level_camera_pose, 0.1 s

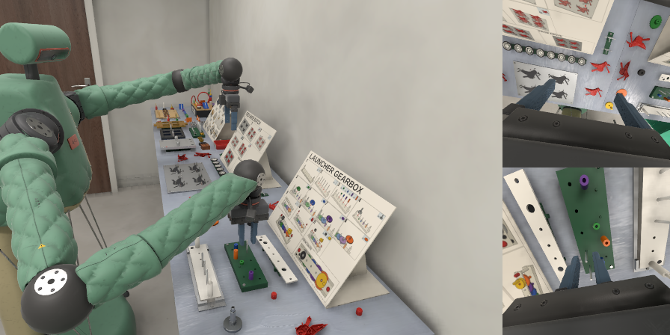R 5 553 808, 0 100 0, -95 0 -30, 24. L -74 313 1264, 0 100 0, 28 0 -96, 110. Base. Camera 613, 1 37 93, 100 -3 0
R501638452500600500405500470024 L481578566500600500528500404110 B500500500

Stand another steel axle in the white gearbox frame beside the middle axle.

R501638452500600500405500470000
